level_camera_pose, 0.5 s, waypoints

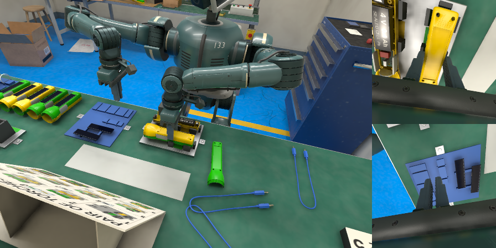R -222 441 617, 0 100 -1, -29 -1 -96, 7. L -16 507 510, 1 100 -1, -27 -1 -96, 36. Base. Camera 571, 4 67 74, 100 -6 0
R445610404500600499471499404007 L496627377501600499473499404036 B500500500

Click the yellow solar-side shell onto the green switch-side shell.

R444611404500600500471499404009 L496631377501600499473499404026
